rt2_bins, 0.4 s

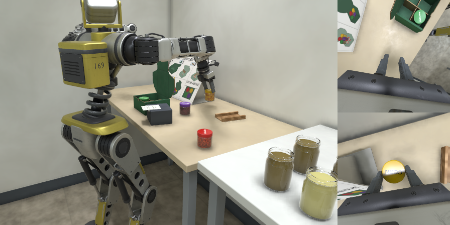R 643 -199 907, 34 -16 -93, -44 -90 0, 59. L 516 263 1045, -4 -20 -98, -98 19 0, 29. Base. Camera -670 -822 1250, 77 54 -32, 57 -82 0

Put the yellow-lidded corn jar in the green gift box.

0 81 101 166 128 127 109 152 128 128 128 128 128 128 188 128 128 128
